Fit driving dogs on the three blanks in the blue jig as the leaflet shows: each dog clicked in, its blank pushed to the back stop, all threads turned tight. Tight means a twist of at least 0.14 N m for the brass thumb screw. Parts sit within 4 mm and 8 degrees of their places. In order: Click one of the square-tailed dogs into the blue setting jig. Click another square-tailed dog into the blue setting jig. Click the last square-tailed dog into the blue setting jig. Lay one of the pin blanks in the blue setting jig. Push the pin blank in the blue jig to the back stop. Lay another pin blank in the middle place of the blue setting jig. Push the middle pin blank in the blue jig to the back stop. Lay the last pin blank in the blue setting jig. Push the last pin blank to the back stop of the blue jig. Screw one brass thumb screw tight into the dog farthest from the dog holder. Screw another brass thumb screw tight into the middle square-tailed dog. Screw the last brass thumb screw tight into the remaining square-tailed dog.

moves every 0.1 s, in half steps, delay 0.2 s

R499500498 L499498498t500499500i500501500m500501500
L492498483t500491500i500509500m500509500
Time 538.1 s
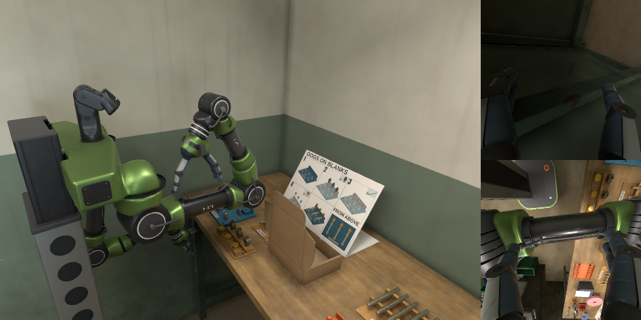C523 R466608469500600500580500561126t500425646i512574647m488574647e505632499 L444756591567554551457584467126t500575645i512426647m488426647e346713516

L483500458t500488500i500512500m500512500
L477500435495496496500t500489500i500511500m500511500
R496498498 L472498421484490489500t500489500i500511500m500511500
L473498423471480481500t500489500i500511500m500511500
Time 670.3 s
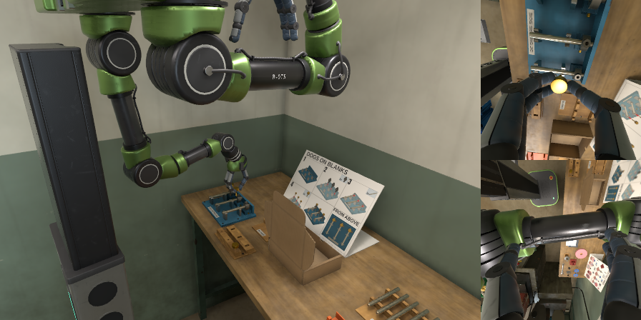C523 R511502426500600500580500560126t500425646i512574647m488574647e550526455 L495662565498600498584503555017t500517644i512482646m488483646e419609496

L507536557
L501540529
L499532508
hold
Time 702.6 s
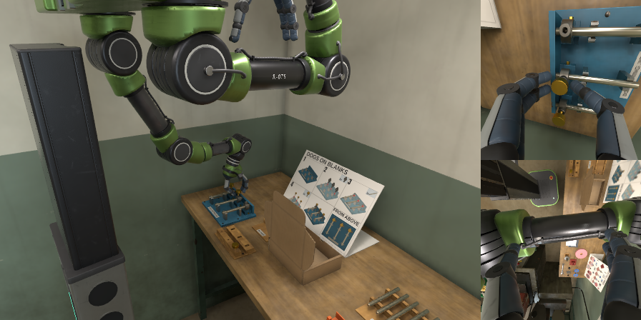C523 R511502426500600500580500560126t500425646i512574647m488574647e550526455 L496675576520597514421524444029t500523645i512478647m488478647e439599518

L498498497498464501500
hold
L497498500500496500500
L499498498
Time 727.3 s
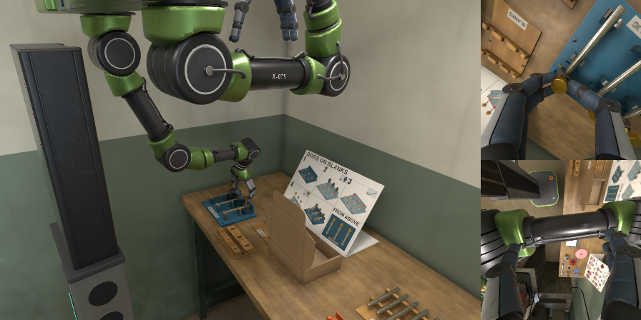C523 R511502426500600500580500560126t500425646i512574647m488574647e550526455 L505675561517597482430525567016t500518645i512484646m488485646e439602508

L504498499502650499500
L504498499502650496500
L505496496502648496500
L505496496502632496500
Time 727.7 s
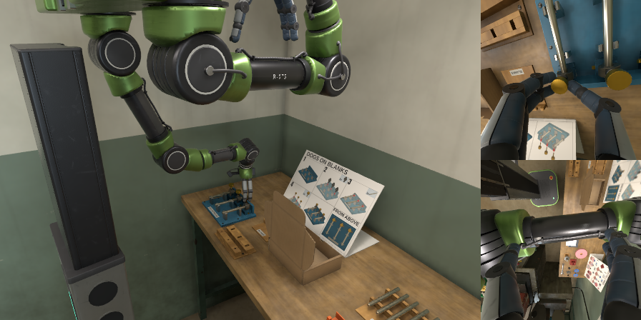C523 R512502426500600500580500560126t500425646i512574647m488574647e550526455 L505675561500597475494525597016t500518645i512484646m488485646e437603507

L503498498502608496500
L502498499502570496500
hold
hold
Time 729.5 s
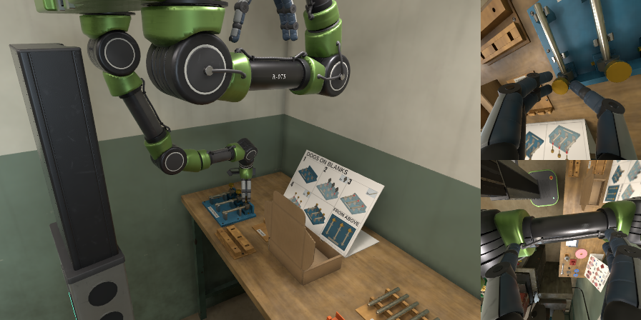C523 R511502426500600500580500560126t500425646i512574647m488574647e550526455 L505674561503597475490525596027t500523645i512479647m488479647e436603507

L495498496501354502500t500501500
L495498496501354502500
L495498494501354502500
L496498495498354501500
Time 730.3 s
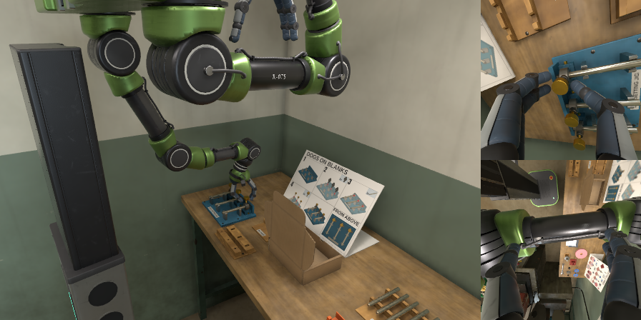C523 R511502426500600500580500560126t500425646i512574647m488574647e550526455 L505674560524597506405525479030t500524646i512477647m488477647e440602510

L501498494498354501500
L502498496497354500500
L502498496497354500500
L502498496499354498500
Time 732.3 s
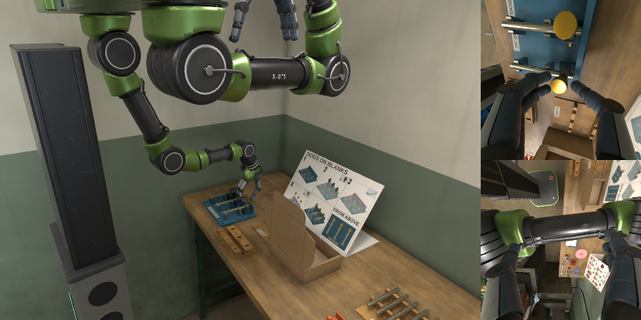C523 R511502426500600500580500560126t500425646i512574647m488574647e550526455 L506674561480597488585524547030t500524646i512477647m488477647e435604506

hold
L499498498501502502500t500495500i500505500m500506500
L499498498501504502500t500495500i500505500m500505500
L499498498500514500500t500496499i500503499m500504499
L499498498500530500500t500491496i500507497m500508497
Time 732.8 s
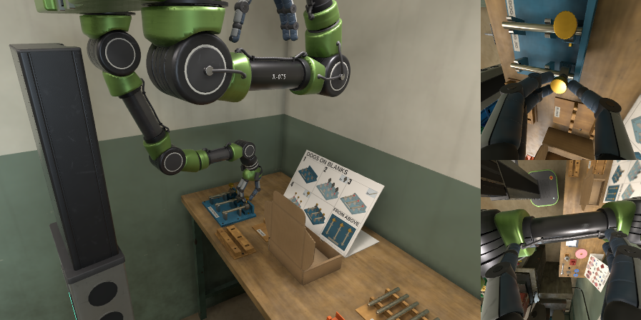C523 R511502426500600500580500560126t500425646i512574647m488574647e550526455 L506674561479597489586524546020t500519646i512482647m488482647e435604506

L499500496500568500500t500486494i500511496m500511495
L500498493500606500500i500510496
L498498491500634500500t500485494i500511496m500512495
L498498491499646498500m500511496
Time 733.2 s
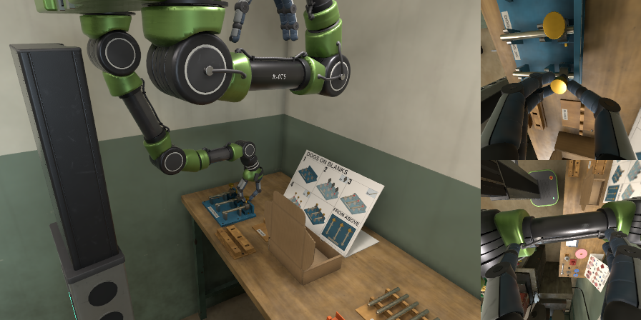C523 R512502426500600500580500560126t500425646i512574647m488574647e550526455 L506675561476597496596525516017t500518645i512483646m488484646e435604507

L497498492499648498500
L495496494499650498500
L495496494499650498500
L494496495497650500500
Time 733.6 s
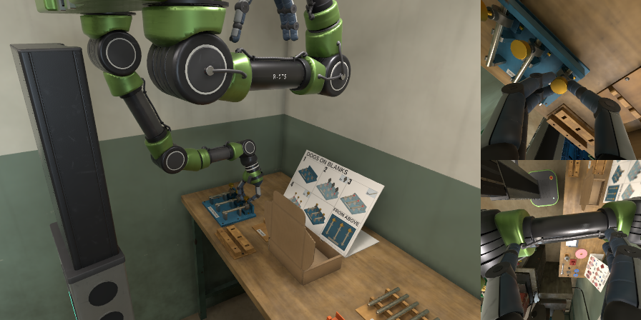C523 R512502426500600500580500560126t500425646i512574647m488574647e550526455 L506675560480597516576525440016t500518645i512484646m488485646e436603508

L494496495497650500500
L493496498497650500500
L493496498498650501500
L493496500498650501500
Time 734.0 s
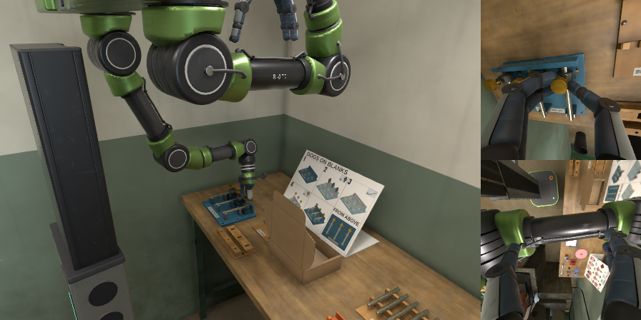C523 R512502426500600500580500560126t500425646i512574647m488574647e550526455 L505675560499597525503525403016t500517645i512484646m488484646e438602510

L493496500498650501500
L494496502498650501500
L495498504501650502500
L495498504501650502500
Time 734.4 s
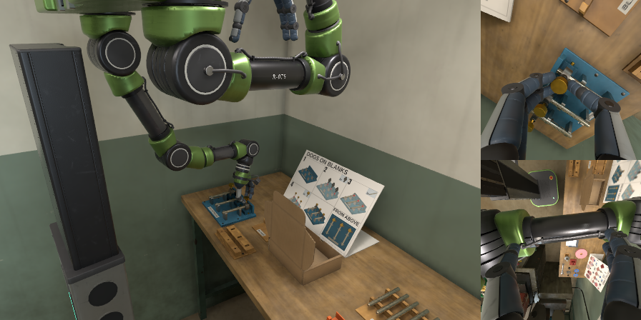C523 R511502426500600500580500560126t500425646i512574647m488574647e550526455 L505675560516597518436525427016t500517645i512484646m488484646e439602510

L498496504501650502500
L498496504501650502500
L501496504501650502500
L501496504503650500500
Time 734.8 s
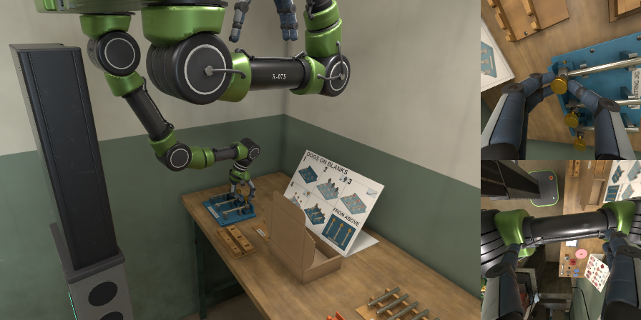C523 R511502426500600500580500560126t500425646i512574647m488574647e550526455 L505675561525597499403525500016t500518645i512484646m488484646e439602510

L502496503503650500500
L504496502503652500500
L506496501502652499500
L504498499502652499500
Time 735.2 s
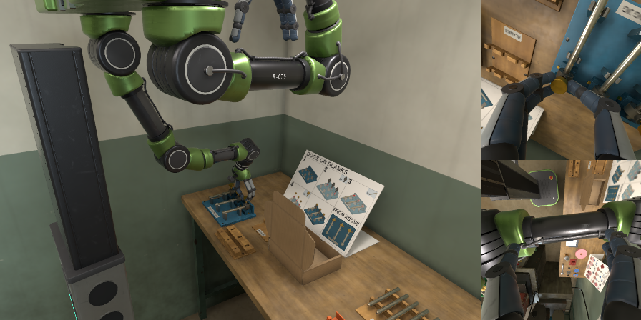C523 R511502426500600500580500560126t500425646i512574647m488574647e550526455 L505675561513597479445525580016t500518645i512484646m488484646e438603508

L506498498502650496500
L505496496502646496500
L505496496502630496500
L503496498502608496500
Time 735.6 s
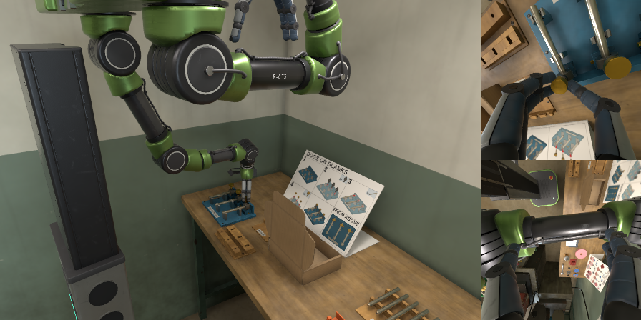C523 R512502426500600500580500560126t500425646i512574647m488574647e550526455 L505675561495597475515525596016t500518645i512484646m488485646e437603507

L503496498502570496500
hold
L500496497500514497500
hold
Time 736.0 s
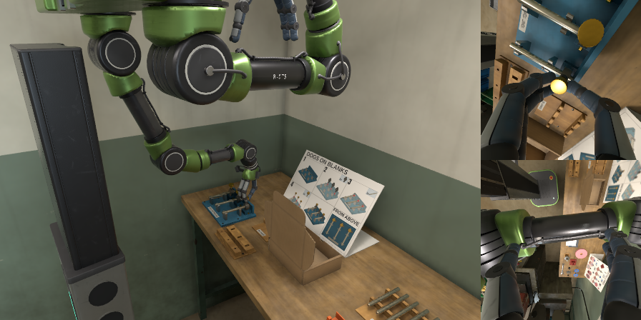C523 R512502426500600500580500560126t500425646i512574647m488574647e550526455 L506675561483597482565524572016t500518645i512484646m488484646e435604506

hold
hold
L499496498t500493497i500505498m500506498
L499496498500494500500t500501500i500501500m500501500
L497498500500470500500t500502500i500499500m500499500
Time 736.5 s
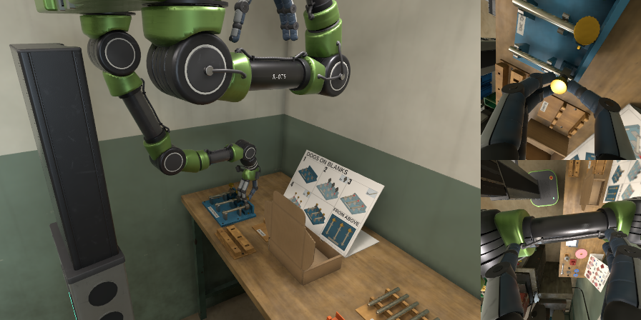C523 R511502426500600500580500560126t500425646i512574647m488574647e550526455 L506675561483597483567524570016t500517645i512484646m488484646e435604506

L496498501500440500500t500502500i500497500m500497500
L496498501500406500500t500503500i500496500m500496500
L493498500500380500500i500496500
L493500500500364500500t500502500
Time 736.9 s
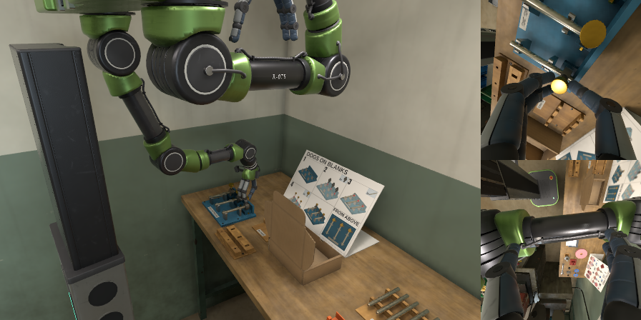C523 R511502426500600500580500560126t500425646i512574647m488574647e550526455 L506675561486597480557524579021t500520645i512482646m488482647e435604506

L493500500503356500500m500497500
L493498500503354500500
L493498498501354502500i500499500
L493498498501354502500t500501500
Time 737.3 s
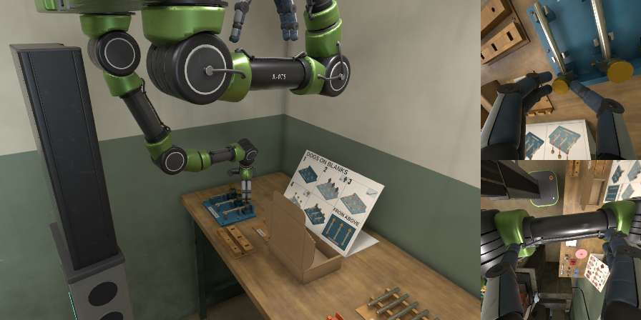C523 R511502426500600500580500560126t500425646i512574647m488574647e550526455 L505675561505597476480525595027t500523645i512478646m488479647e437603507

L495498496501354502500
L495498496501354502500
L496498495498354501500
L496498495498354501500
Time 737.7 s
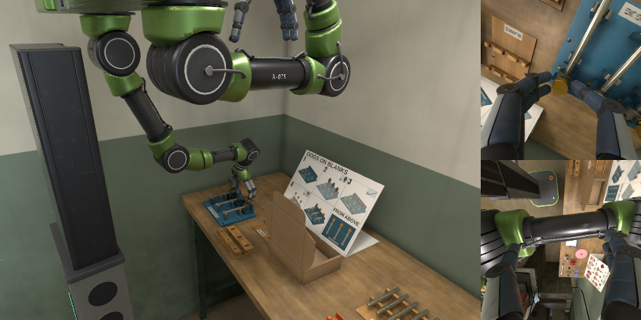C523 R511502426500600500580500560126t500425646i512574647m488574647e550526455 L505675560521597488416524548029t500524645i512478646m488477647e439602508

L497498492498354501500
L498498494498354501500
L498498494498354501500
L501498494498354501500
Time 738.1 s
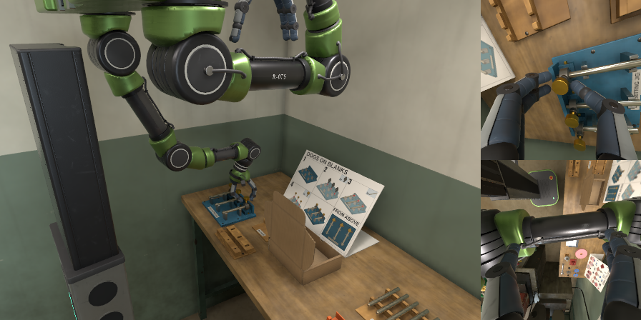C523 R511502426500600500580500560126t500425646i512574647m488574647e550526455 L505675560524597505405525479029t500524645i512478646m488477647e440602510

L501498494498354501500
L502498496498354501500
L502498496497354500500
L502498496499354498500
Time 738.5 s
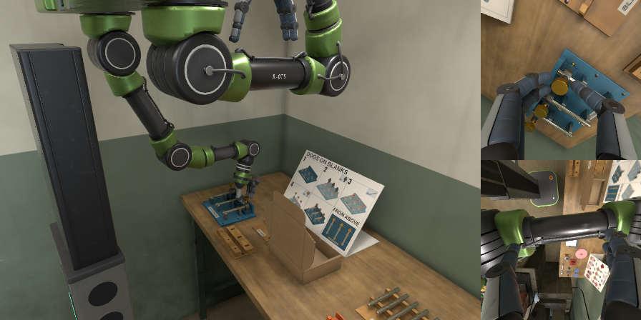C523 R511502426500600500580500560126t500425646i512574647m488574647e550526455 L506675560510597523461525411029t500524645i512478646m488477647e439601510

L503498498499352498500
L502498499499352498500
L503498500499354498500
L501498502499354498500
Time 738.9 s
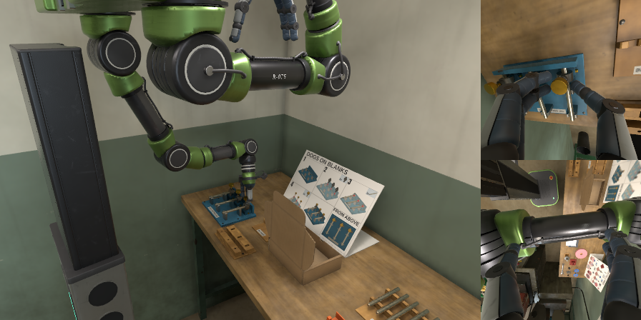C523 R511502426500600500580500560126t500425646i512574647m488574647e550526455 L506675560489597522540525412029t500524645i512478646m488477647e437602509

L502498503500354497500
L500498503500354497500
L501498504500358497500
L500498503500374497500
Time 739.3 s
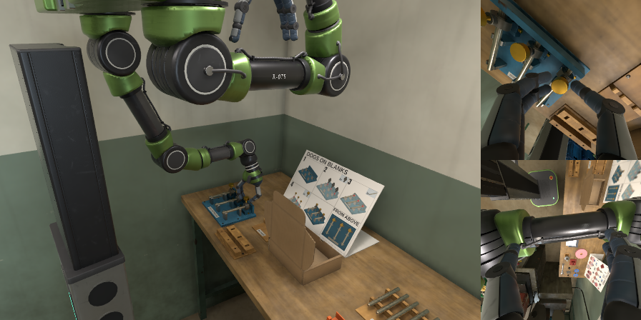C523 R511502426500600500580500560126t500425646i512574647m488574647e550526455 L506675560477597509589525462029t500524645i512478646m488477647e436603508

L501500502502396499500
L500498500502432499500
hold
L499498498
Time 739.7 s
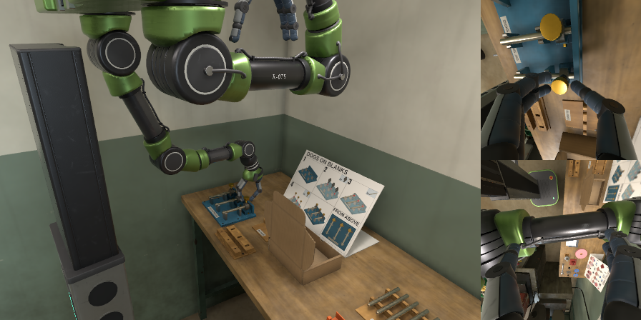C523 R511502426500600500580500560126t500425646i512574647m488574647e550526455 L506675561478597490589524538029t500524645i512478646m488477647e435604507

L499498498500496500500
hold
hold
hold
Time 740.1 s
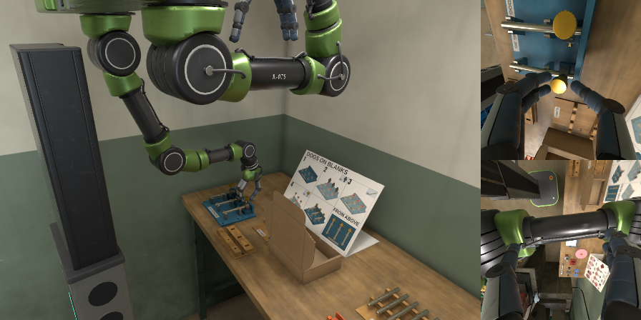C523 R511502426500600500580500560126t500425646i512574647m488574647e550526455 L506675561479597488585524547029t500524645i512478646m488477647e435604507

Lt500496500i500504500m500506500
L499500498500502500500
Lt500496500i500504500
L498498497500504500500t500496500i500504500m500505499
L499498498500514500500t500496500i500505500m500501499
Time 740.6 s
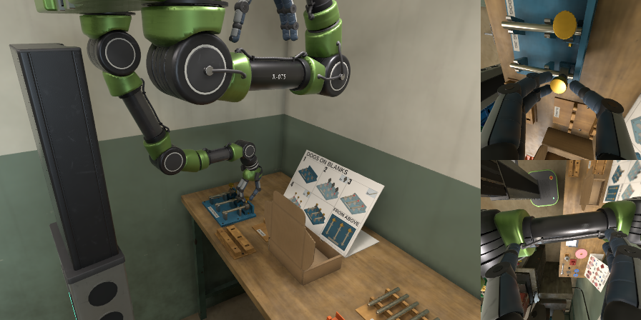C523 R511502426500600500580500560126t500425646i512574647m488574647e550526455 L506675561479597488585524546023t500521645i512480646m488481647e435604507

L498498497500530500500t500498499i500502499m500504499
L499500496500568500500t500492497i500506498m500507498
L498500494500606500500t500487494i500510496m500512496
L500498493500634500500t500486494
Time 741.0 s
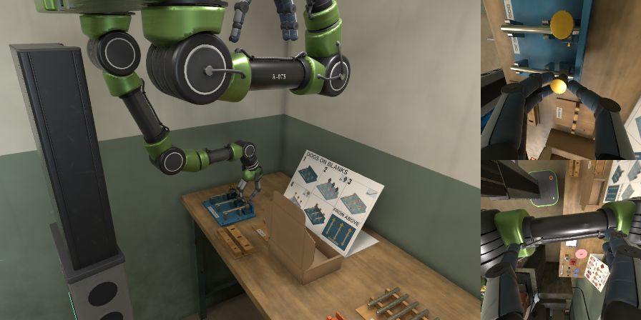C523 R511502426500600500580500560126t500425646i512574647m488574647e550526455 L506675561478597490588524540019t500519646i512482647m488483647e435604507

L498498491499644498500t500486494i500510496m500511496
L497498492499648498500t500486495
L495496494499650498500
L495496494499650498500
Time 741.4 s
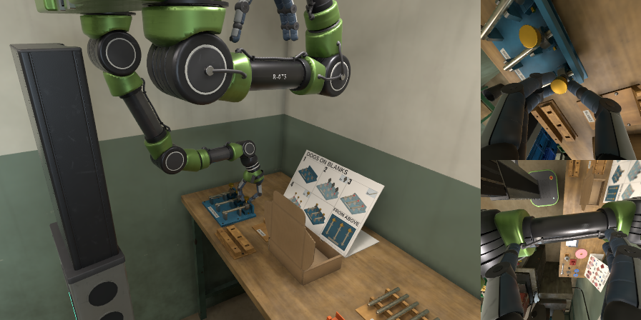C523 R512502426500600500580500560126t500425646i512574647m488574647e550526455 L506675560476597508591525467017t500518644i512483646m488485646e436603508

L494496495499650498500
L494498495497650500500
L493498498497650500500
L493496498498650501500
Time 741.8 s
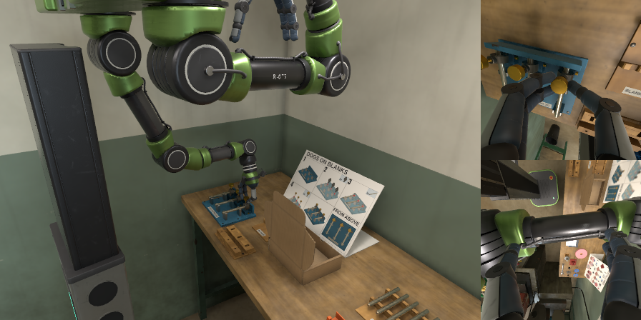C523 R511502426500600500580500560126t500425646i512574647m488574647e550526455 L505675560491597523534525409017t500518645i512484646m488485646e437602509

L493496500498650501500
L493496500498650501500
L494498502498650501500
L494498502500650503500
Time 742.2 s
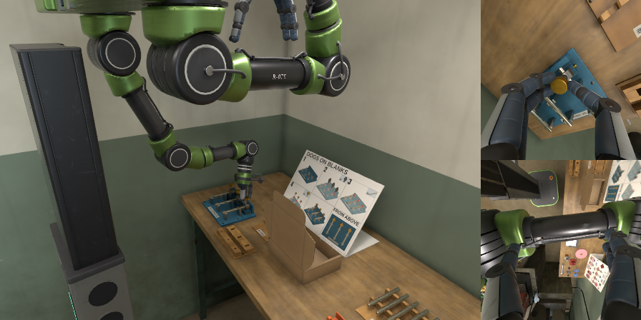C523 R511502426500600500580500560126t500425646i512574647m488574647e550526455 L505675560512597522453525415017t500518645i512484646m488485646e439602510

L497498502501650502500
L498496504501650502500
L498496504501650502500
L500496503501650502500
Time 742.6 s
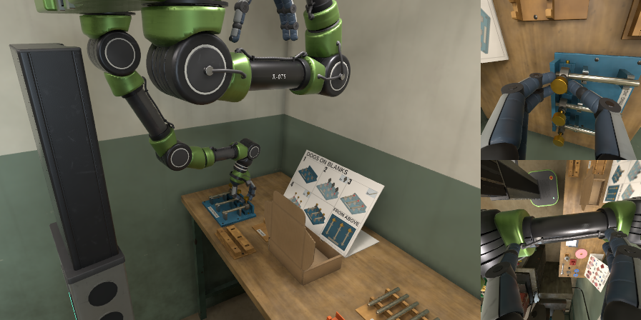C523 R511502426500600500580500560126t500425646i512574647m488574647e550526455 L505675561524597505405525480017t500518645i512484646m488485646e440602510

L501498504501650502500
L502498503501650502500
L504498502502652499500
L503496500502652499500
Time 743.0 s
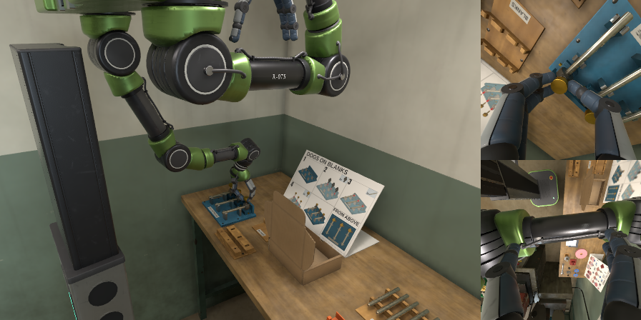C523 R511502426500600500580500560126t500425646i512574647m488574647e550526455 L505675561519597485423524558017t500518645i512484646m488485646e439602508

L504496499502650499500
L504498499503650498500
L505498496503646498500
L505496496502630496500
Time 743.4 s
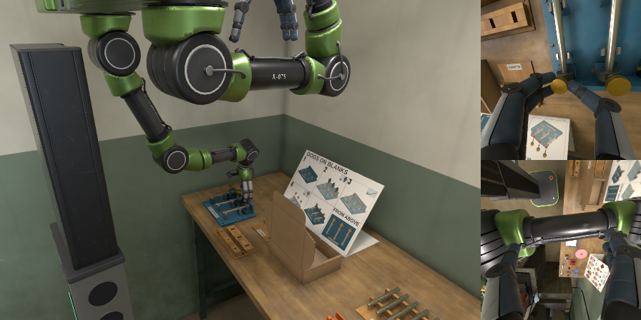C523 R511502426500600500580500560126t500425646i512574647m488574647e550526455 L505675561503597475484525596017t500518645i512484646m488485646e437603507

L503496498500608497500
L502498499500570497500
L502498499500536497500
hold
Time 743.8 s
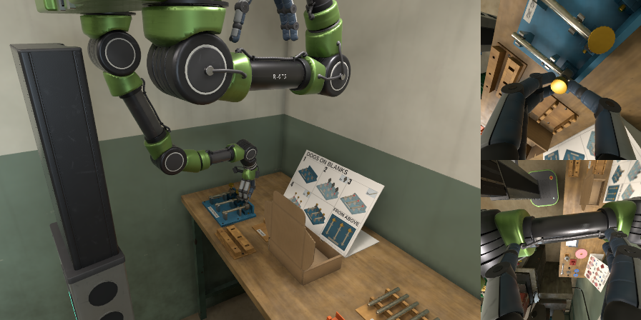C523 R511502426500600500580500560126t500425646i512574647m488574647e550526455 L506675561484597481560525576017t500518645i512484646m488485646e435604506

hold
hold
hold
L499496498t500493498i500505499m500506499
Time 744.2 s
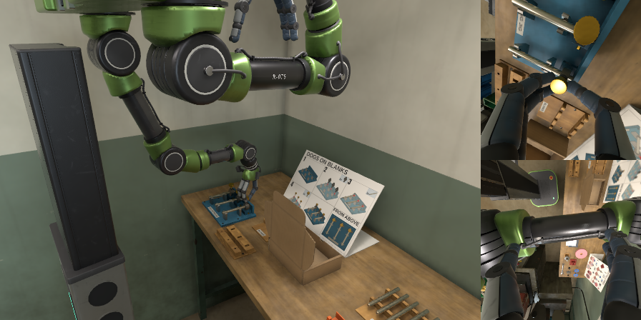C523 R511502426500600500580500560126t500425646i512574647m488574647e550526455 L506675561483597483567524570016t500517645i512483646m488484646e435604506

L499496498499494498500t500501500i500501500m500501500
L497498500499468498500t500502500i500499500m500499500
L494498499500438500500t500503500i500498500m500498500
L493498500500402500500t500503500i500496500m500497500
L493498500500376500500
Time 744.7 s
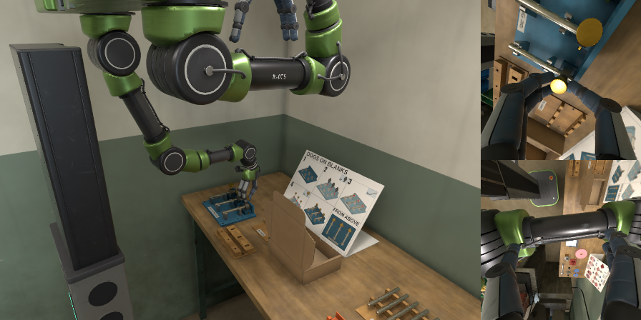C523 R511502426500600500580500560126t500425646i512574647m488574647e550526455 L506675561486597480556524579021t500520645i512482646m488482647e435604506

L493498500500360500500i500498500
L493498500500352500500m500498500
L493498498501350502500m500498500
L493498498501348502500
